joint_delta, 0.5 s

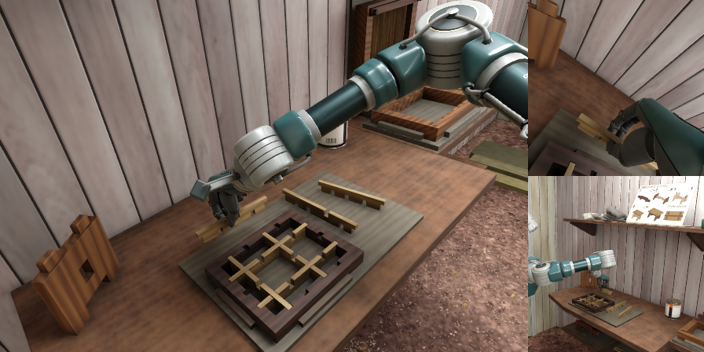R joints 109 43 -122 104 -127 61 -88, 617 -166 93, 8 -1 -100, 96 -27 8, 5, tips 15 38 124, 24 58 126, 6 58 125, -10 40 58, -21 40 53. Torso joints 555. Base. Camera 203 200 544, 54 -64 -55, -80 -60 -9

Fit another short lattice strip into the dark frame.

R520471516543575749765495t501514496i498493497m500493497r499503497l500501498 B500500500
